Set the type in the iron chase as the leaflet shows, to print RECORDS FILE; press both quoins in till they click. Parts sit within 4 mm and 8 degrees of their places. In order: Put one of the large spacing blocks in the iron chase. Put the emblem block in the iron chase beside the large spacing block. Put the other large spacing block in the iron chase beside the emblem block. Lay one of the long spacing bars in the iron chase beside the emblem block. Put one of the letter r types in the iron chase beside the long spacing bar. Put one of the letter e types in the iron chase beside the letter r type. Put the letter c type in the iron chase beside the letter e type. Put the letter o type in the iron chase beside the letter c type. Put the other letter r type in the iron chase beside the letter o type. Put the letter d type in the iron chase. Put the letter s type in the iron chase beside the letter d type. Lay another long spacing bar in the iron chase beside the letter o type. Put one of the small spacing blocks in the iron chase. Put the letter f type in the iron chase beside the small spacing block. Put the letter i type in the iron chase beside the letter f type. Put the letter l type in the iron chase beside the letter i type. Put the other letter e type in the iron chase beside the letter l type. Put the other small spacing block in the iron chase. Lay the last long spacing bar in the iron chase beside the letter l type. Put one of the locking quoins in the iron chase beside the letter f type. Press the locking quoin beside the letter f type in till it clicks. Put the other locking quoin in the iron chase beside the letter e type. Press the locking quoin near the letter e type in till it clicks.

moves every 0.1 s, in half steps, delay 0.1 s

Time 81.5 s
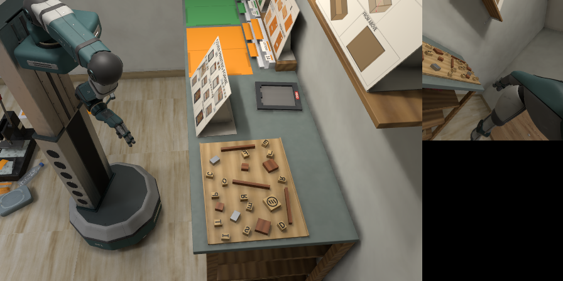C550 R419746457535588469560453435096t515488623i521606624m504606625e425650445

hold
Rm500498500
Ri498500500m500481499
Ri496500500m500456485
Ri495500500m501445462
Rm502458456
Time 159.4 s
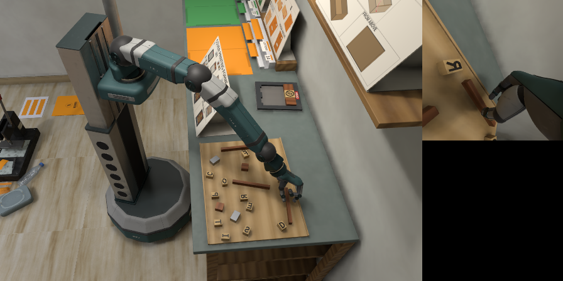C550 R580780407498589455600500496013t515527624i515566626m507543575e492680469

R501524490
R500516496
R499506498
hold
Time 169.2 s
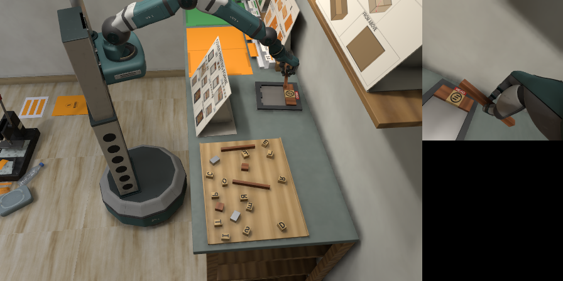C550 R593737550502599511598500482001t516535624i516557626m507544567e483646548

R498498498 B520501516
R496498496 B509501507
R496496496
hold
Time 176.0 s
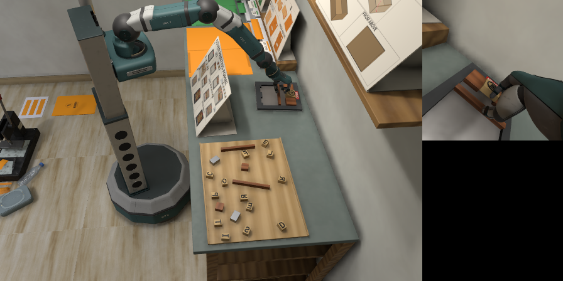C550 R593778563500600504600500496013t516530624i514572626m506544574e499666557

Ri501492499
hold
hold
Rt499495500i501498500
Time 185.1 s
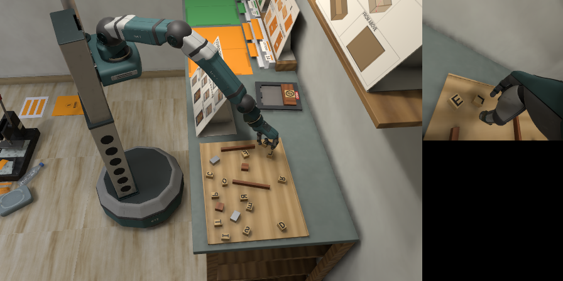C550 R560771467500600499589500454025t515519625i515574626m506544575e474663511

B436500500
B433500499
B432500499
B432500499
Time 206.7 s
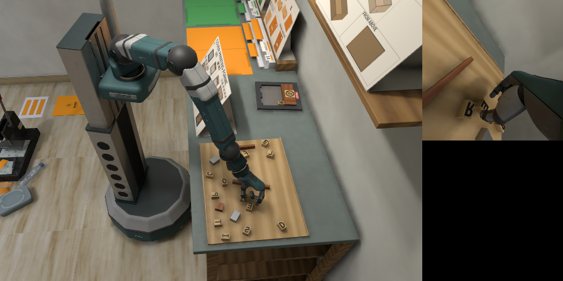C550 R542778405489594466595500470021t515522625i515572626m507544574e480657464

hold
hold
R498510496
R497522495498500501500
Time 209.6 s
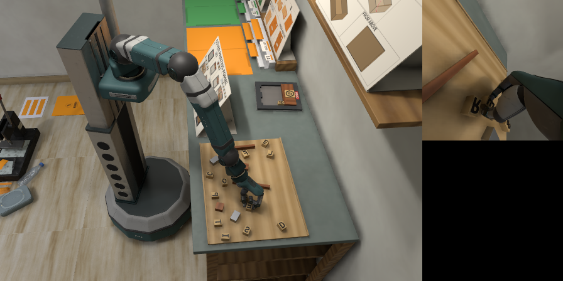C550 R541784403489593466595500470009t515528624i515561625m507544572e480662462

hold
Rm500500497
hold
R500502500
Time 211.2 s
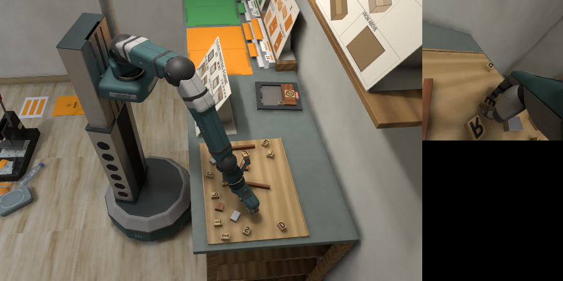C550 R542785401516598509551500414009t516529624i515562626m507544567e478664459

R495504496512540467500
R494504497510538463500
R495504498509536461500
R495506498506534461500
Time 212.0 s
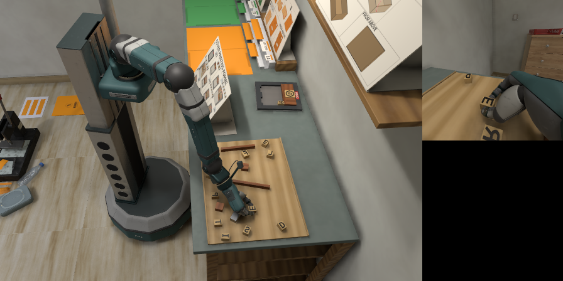C550 R542785400570572500500500400009t516529624i515562626m507544567e477670457

hold
hold
Rt500504500i501496499
Rt500501500i500499500
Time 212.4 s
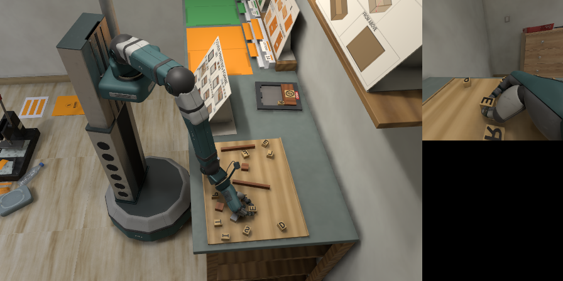C550 R542785400575566497496500400009t516529624i515562626m507544567e477673456

Rt500499500i500501500
Rt500497500i499503500
Rt500495500i500505500
hold
Rt500499500i500505500m500500502
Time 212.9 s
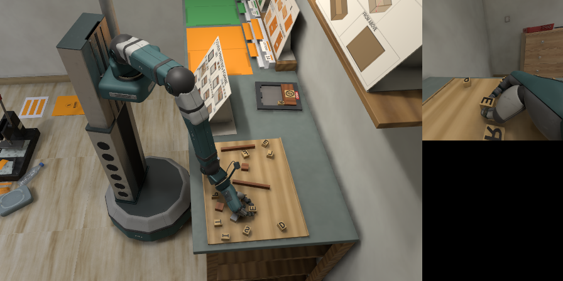C550 R542785400575566497496500400013t516526624i515565626m507544567e477673456

hold
hold
Rt499500500m499500502
Rm499500502
hold
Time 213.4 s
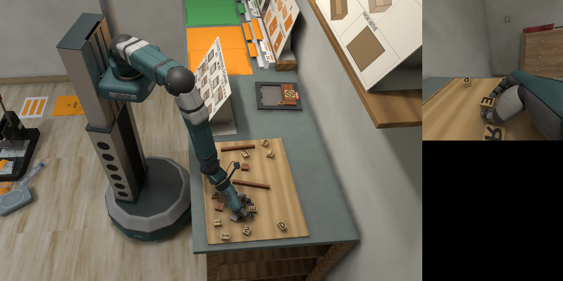C550 R542785400575566497496500400017t515524624i515570626m506544569e477673456

Rm500500502
Rm500500502
Rm500500502
R500496500m500500502
R500484500m500500502
R500468500m500500502
R500460500
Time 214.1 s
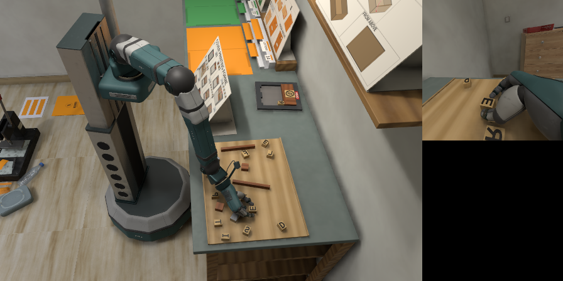C550 R542784400575566497496500400017t515524624i515570626m506543573e477671456

R500462500
R500478500
hold
hold
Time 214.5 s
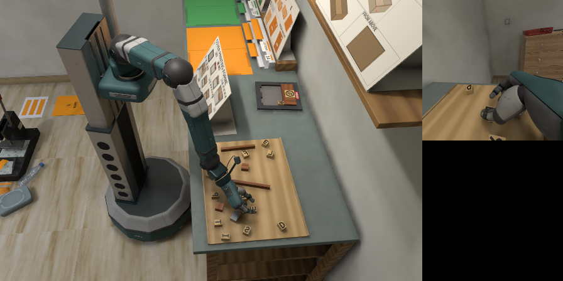C550 R542777400575566497496500400017t515524624i515570626m506543574e476665457

hold
hold
R505494502499486528500t500494500i500505500
R510492502496468554500
R511490503494458562500
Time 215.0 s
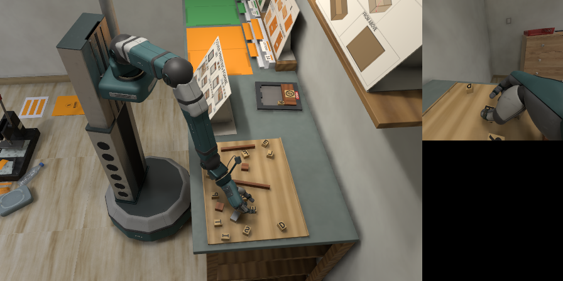C550 R542777400570571500500499400019t515523624i515571626m506543574e476663458

R511492503490452559500
R511494503485446553500
R510496506482444548500
R510496506478442543500
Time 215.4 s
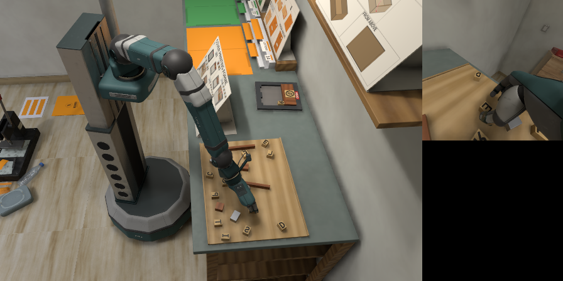C550 R543776401531594510535499406026t515518624i515575626m506543574e476658460

R509496509475440538500
R508498511471438535500
R508500511467438531500
R506500511464438526500
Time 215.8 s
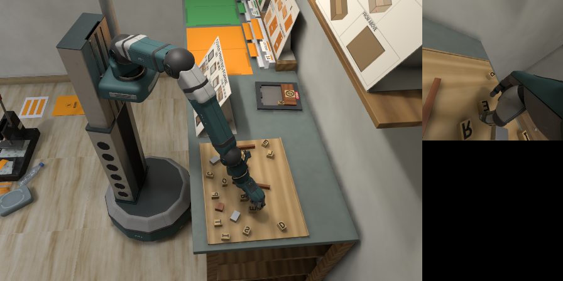C550 R544776402499600499573499431026t515518624i515575626m506543574e478658462

R503502514460440523500
R501502515456442519500
R501504515451446514500
R500510513451454510500
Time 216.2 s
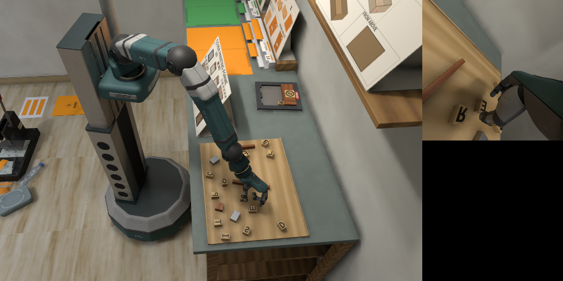C550 R544776404490593466595499470026t515518624i515575626m506543574e480657464

R498518510456462507500
R497526499471478504500
R498532488
R500532482496500500500
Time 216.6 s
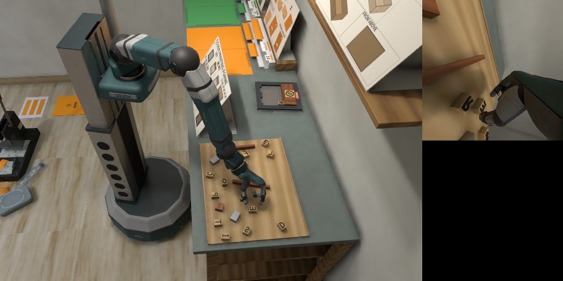C550 R544779404498578438600500497026t515518624i515575626m506543574e482660465

R499526485
R500514491
hold
hold
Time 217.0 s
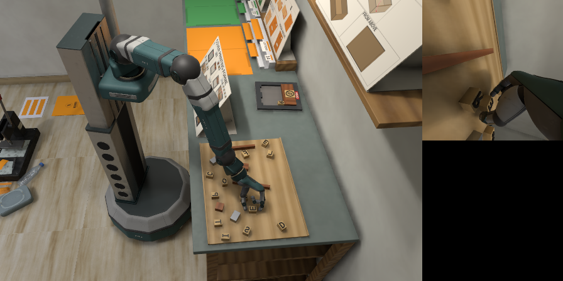C550 R544784401498577436600500497026t515518624i515575626m506543574e482666463

hold
Rt500505500i500494500
hold
Rt500505500i500493499
Rt500504500i500493499
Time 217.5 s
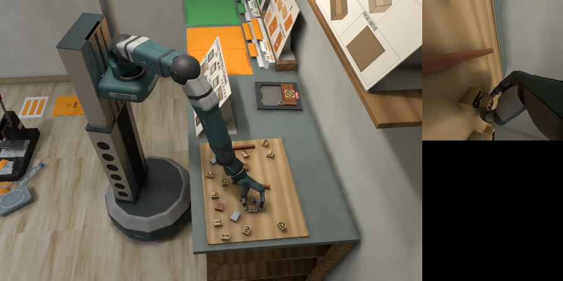C550 R544784401498577436600500497019t515522624i515570626m506543574e482666463

Rt500504500i500494500
Rt500504500i500498500
Rt500503499i500498499
Rt501504499i501496499m500500497
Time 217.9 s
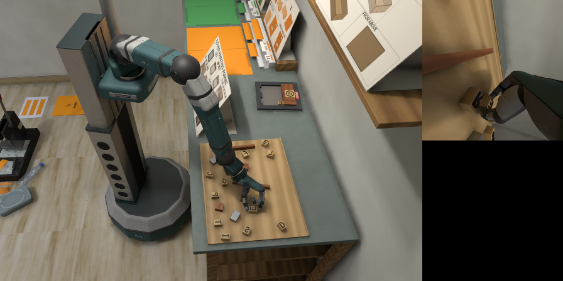C550 R544784401498577436600500497015t515525625i515567626m506543574e482666463

hold
Rt500506499i500494499m500500497
Ri500494499m500500497
Rm500500497
hold
Rm500500497
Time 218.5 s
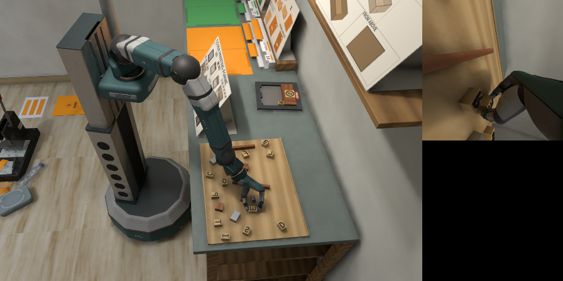C550 R544784401498577436600500497015t515525624i515566626m506544569e482666463

R500502500
R499502498508508498500
R500500496528520497500
R503498492540530495500
R503496492541536492500
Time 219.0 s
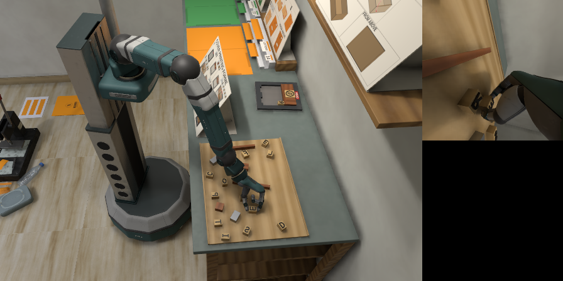C550 R544784401495582443600499490015t514525624i515566626m506544566e482665463

R501498493538538491500
R501498493536540488500
R501498493534542487500
R499500494530544484500
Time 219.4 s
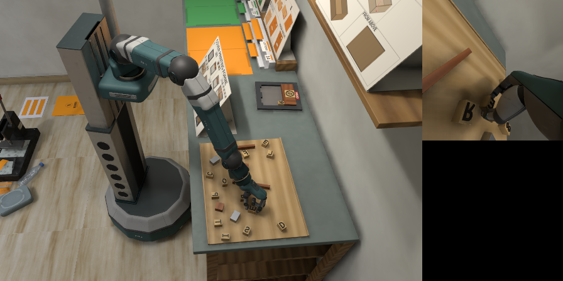C550 R544784400489595472593499463015t514525624i515566626m506544566e481666461

R497500495528544481500
R497500495526544480500
R495500494525544478500
R495502494522546477500
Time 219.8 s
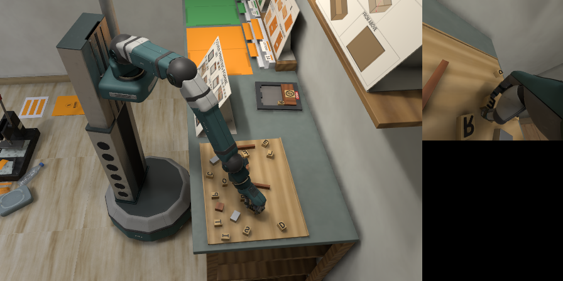C550 R544784400497600496575499434015t514525624i515566626m506544566e479666460

R494502497520544474500
R493502499519544472500
R495502498513534477500
R497500499505516488500
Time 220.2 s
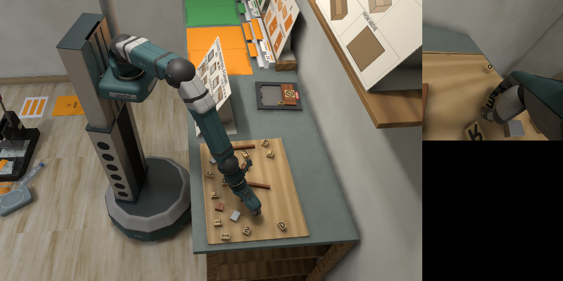C550 R543785400517598509549500413015t515525624i515566626m506544566e478666459

R500490500
R500474500
R502460499497492506500
R503452501491476518500
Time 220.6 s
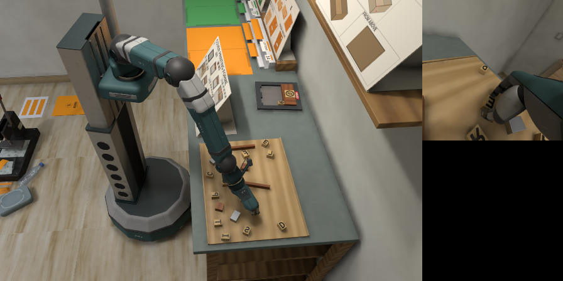C550 R543782400523597510543499410015t515525624i515566626m506544566e477664459

R517462527490468519500
R534480573494474510500
R546494605499478503500
R551498615500480500500
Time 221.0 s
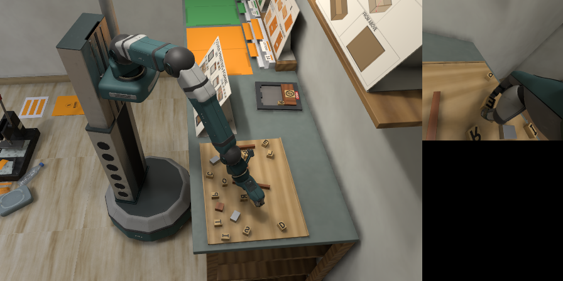C550 R546775407512599508559500419015t515525624i515566626m506544566e479657463

R550500618502480499500
R550500618502480499500
R551500620502480499500
R553498619502480499500
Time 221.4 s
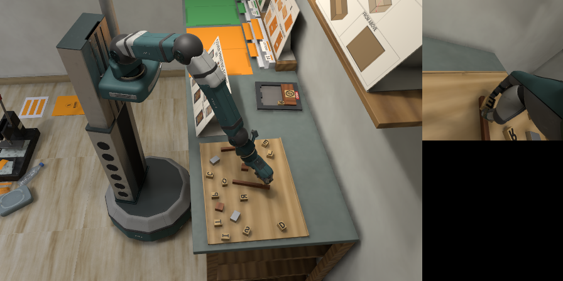C550 R557775431511599510570499429015t515525624i515566626m506544566e485652474

R552498617502478499500
R550500618500478500500
R551500620502478499500
R551498620502480499500
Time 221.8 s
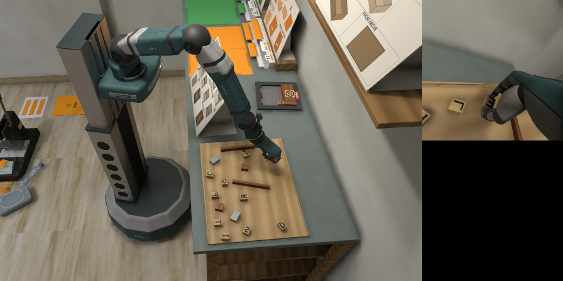C550 R567775456509599512581499441015t515525624i515566626m506544566e491651485

R549498619502478499500t502505499
R549500619500478500500
R542500623502478499500
R529498625502480499500
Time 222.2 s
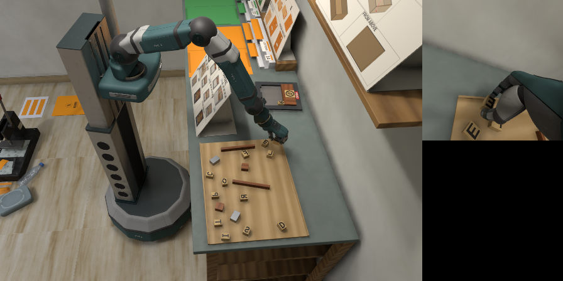C550 R578774481507599513589500455015t516525624i515566626m506544566e496652497

R519498628502478499500
R518498629500478500500
R518500629500478500500
R517500627502480499500
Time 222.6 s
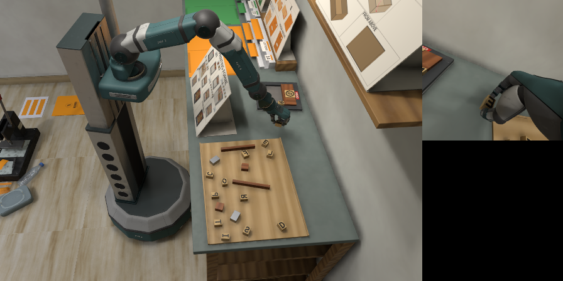C550 R583774507505599515595500470015t516525624i515566626m506544566e499652510

R515498628502480499500t499505499
R515498628500478500500
R516500629500478500500
R516500629502480499500
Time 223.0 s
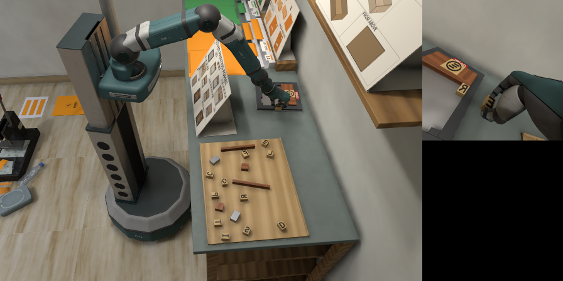C550 R586774534503599516599500485015t515525624i515566626m506544566e500654523

R512500600502486499500
R505498549
R500498513500498500500
hold
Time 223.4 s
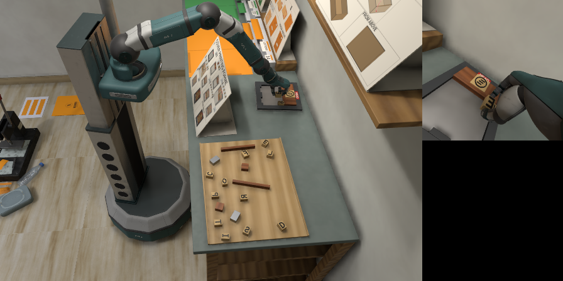C550 R589774554501599516600499496015t515525624i515566626m506544566e500658532

hold
hold
hold
hold
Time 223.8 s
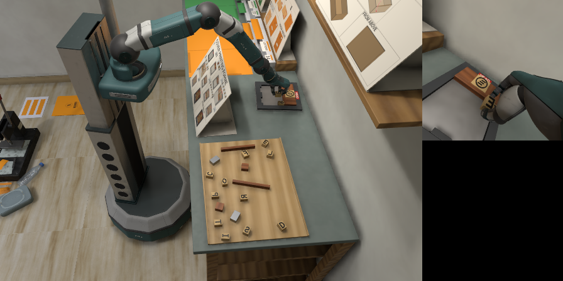C550 R588774554501599516600500497015t515525624i515566626m506544566e500658533

hold
R497512499502502499500t500506499i501492498
R497522499504504498500t500508498i501490497m500501498
R499518498t501509498i502490497
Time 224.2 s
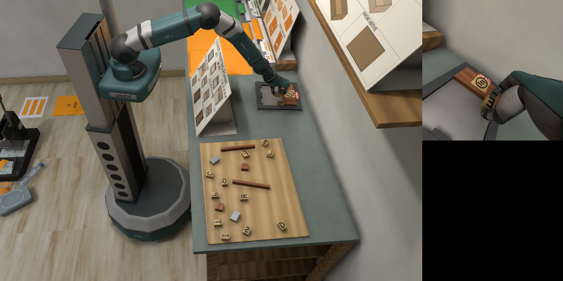C550 R588775554501599517600499496015t515525624i515566626m506544566e500658533

Rt501510498m500501498
Rm500501498
hold
hold
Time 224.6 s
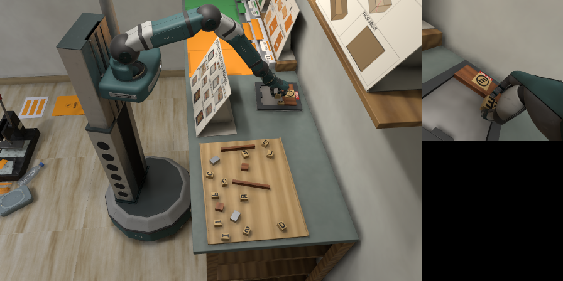C550 R588777554502598518600499495015t515525624i516565625m506545563e501660533

R500512500
R499526498501502502500
R499532498502504504500
R500528500
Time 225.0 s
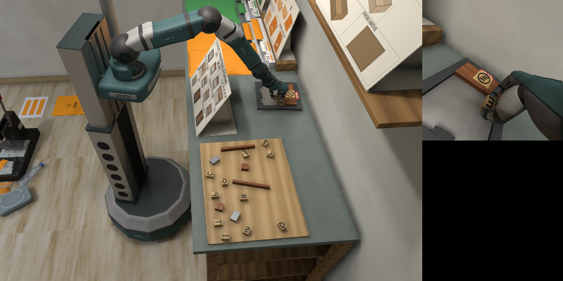C550 R588781554501598518600500494015t515525624i516565625m506545563e501662533

R499522498
R500514496
hold
R500502496
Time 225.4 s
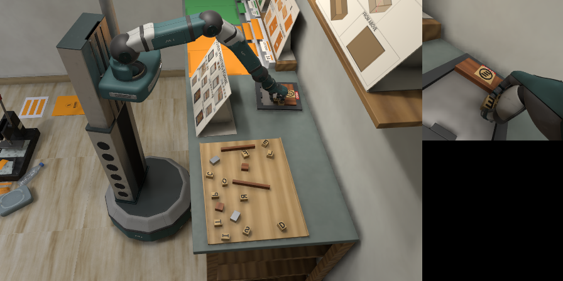C550 R588785554501598518600500493015t515525624i516565625m506545563e502666533

hold
hold
Rt500507499i500493499
Rt500502500i500498500
Rt500499500i500501500
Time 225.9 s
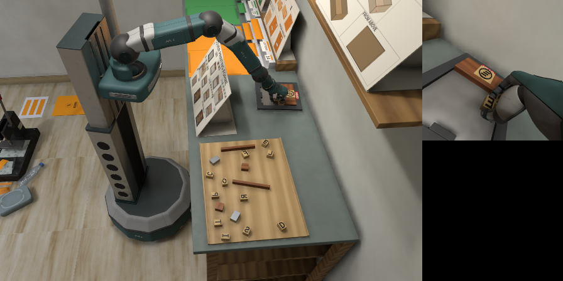C550 R588785553501598518600500493015t515525624i516565625m506545563e502666532

Rt500497500i500503500
hold
Rt500498500i500502500
Rt500500499
Rt500501500
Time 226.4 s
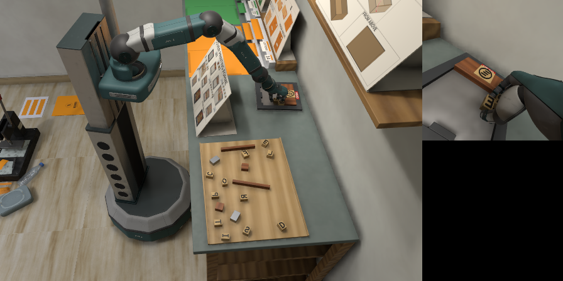C550 R588785553501598518600500493020t515522624i516568625m506545563e502666532

hold
hold
R499500498i500502499
Rt500499500
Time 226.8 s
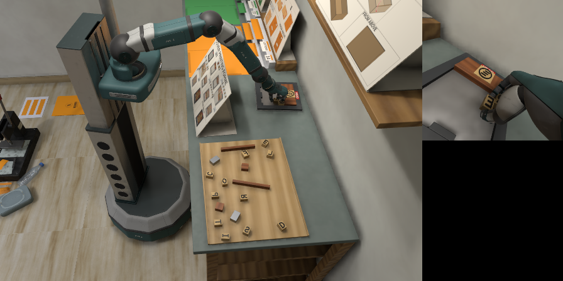C550 R588785553501598518600500493019t515523624i516568625m506545563e502666532

R500498500
R500488500500498500500
R498478501497496499500i500501501
R498474501497496499500i500501501m500499504
